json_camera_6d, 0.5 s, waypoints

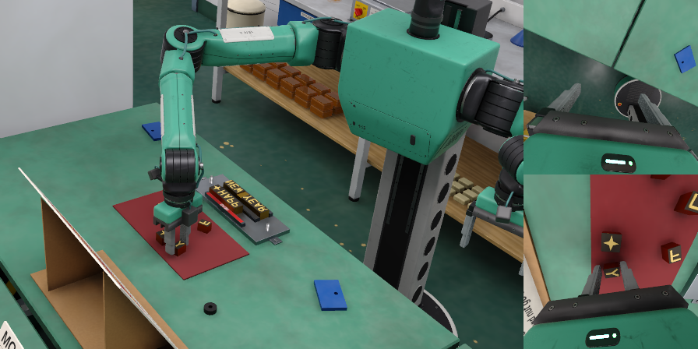R -192 159 1685, -8 85 52, 61 -37 70, 36. L 444 152 1411, -9 85 52, -78 -39 49, 110. Base. Camera 1055, 9 -85 -52
{"right": {"position": [-0.192, 0.159, 1.685], "rotation": [-0.790, -0.376, 0.484, 0.607, -0.371, 0.703], "gripper": 0.036}, "left": {"position": [0.444, 0.152, 1.411], "rotation": [-0.622, 0.361, -0.695, -0.777, -0.389, 0.494], "gripper": 0.110}, "base": [0.000, 0.000, 0.000]}

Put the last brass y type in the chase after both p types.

{"right": {"position": [-0.190, 0.142, 1.676], "rotation": [-0.798, -0.370, 0.476, 0.597, -0.372, 0.711], "gripper": 0.000}, "left": {"position": [0.444, 0.151, 1.412], "rotation": [-0.622, 0.361, -0.695, -0.777, -0.388, 0.495], "gripper": 0.110}, "base": [0.000, 0.000, 0.000]}
